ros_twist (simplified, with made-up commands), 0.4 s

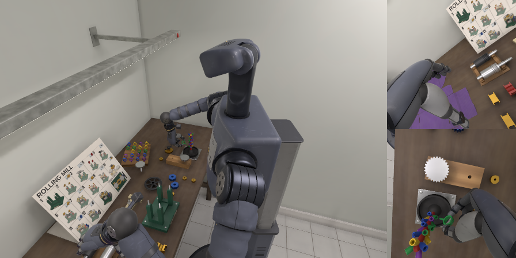R 251 -562 100, -63 -47 -62, 37 51 -77, 8, tips 15 30 125, 15 63 126, 6 44 66, -10 41 60, -22 40 54. L 455 239 289, 0 0 -100, -95 30 0, 96, tips 15 12 123, 21 -106 124, 4 -106 125, -13 -107 122, -28 -104 102. Base. Camera 190 622 981, -1 -84 -55, -100 0 1

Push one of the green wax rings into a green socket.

right_twist: {linear: {x: -0.008, y: -0.003, z: -0.007}, angular: {x: 0.02, y: -0.03, z: -0.02}}
right_gripper: {position: 0.000}
right_thumb: {thumb_x: 0.000, thumb_y: 0.000, thumb_z: 0.000}
right_index: {index_x: 0.000, index_y: 0.000, index_z: 0.000}
right_middle: {middle_x: 0.000, middle_y: 0.000, middle_z: 0.000}
right_ring: {ring_x: 0.000, ring_y: 0.000, ring_z: 0.000}
right_little: {little_x: 0.000, little_y: 0.000, little_z: 0.000}
left_twist: {linear: {x: 0.000, y: 0.000, z: 0.000}, angular: {x: 0.00, y: 0.00, z: 0.00}}
left_gripper: {position: 0.096}
left_thumb: {thumb_x: 0.000, thumb_y: 0.000, thumb_z: 0.000}
left_index: {index_x: 0.000, index_y: 0.000, index_z: 0.000}
left_middle: {middle_x: 0.000, middle_y: 0.000, middle_z: 0.000}
left_ring: {ring_x: 0.000, ring_y: 0.000, ring_z: 0.000}
left_little: {little_x: 0.000, little_y: 0.000, little_z: 0.000}
cmd_vel: {linear: {x: 0.000, y: 0.000}, angular: {z: 0.000}}
